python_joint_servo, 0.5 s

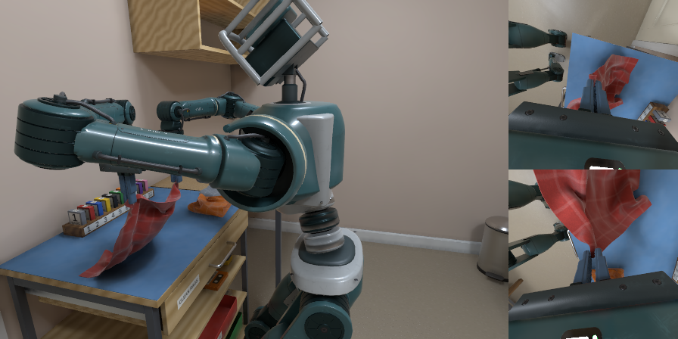R joints 103 30 -92 108 -78 90 -12, 402 -75 1014, 0 0 -100, 100 0 0, 8. L joints 112 43 -100 114 107 -88 -20, 399 150 1031, 0 -1 -100, 100 1 0, 2. Torso joints 379. Base. Camera -110 754 1303, 28 -92 -27, -96 -29 -2
right.servo_j([1.796, 0.518, -1.612, 1.884, -1.358, 1.578, -0.208])
right.gripper.move(0.008)
left.servo_j([1.948, 0.749, -1.737, 1.983, 1.864, -1.540, -0.353])
left.gripper.move(0.002)
torso.move(0.379)
base.move(0.000, 0.000, 0.000)

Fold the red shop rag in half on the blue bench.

right.servo_j([1.939, 0.624, -1.528, 1.934, -1.184, 1.703, -0.227])
right.gripper.move(0.004)
left.servo_j([2.070, 0.718, -1.621, 1.976, 2.034, -1.670, -0.285])
left.gripper.move(0.000)
